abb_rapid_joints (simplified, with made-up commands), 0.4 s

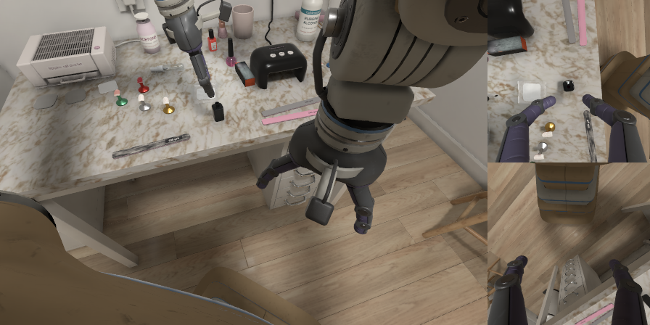R joints 128 -12 -86 94 -84 31 109, 283 21 113, 0 0 -100, 0 100 0, 126, tips 0 -74 146, 0 74 147. L joints -32 145 35 100 -49 35 -167, 458 310 109, 14 -16 -98, -75 -66 0, 41, tips 0 30 146, 0 -28 146. Torso joints 314. Camera 111 36 411, 52 27 -81, 47 -88 0
T_ROB_R: MoveAbsJ [128.0,-12.5,-86.1,94.0,-83.8,30.8,109.2], v10, fine, tool0;
T_ROB_R: g_MoveTo 126.1;
T_ROB_R: Set_thumb [0.0,-74.4,146.1];
T_ROB_R: Set_index [0.0,73.6,146.7];
T_ROB_L: MoveAbsJ [-31.9,145.4,35.1,99.8,-49.4,35.0,-167.1], v10, fine, tool0;
T_ROB_L: g_MoveTo 41.4;
T_ROB_L: Set_thumb [0.0,29.8,145.7];
T_ROB_L: Set_index [0.0,-28.3,146.0];
Set_torso [313.5];

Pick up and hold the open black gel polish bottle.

T_ROB_L: MoveAbsJ [-34.3,145.1,35.0,100.7,-47.6,32.1,-166.0], v50, fine, tool0;
T_ROB_L: g_MoveTo 43.6;
T_ROB_L: Set_thumb [0.0,30.2,145.8];
T_ROB_L: Set_index [0.0,-30.1,146.1];
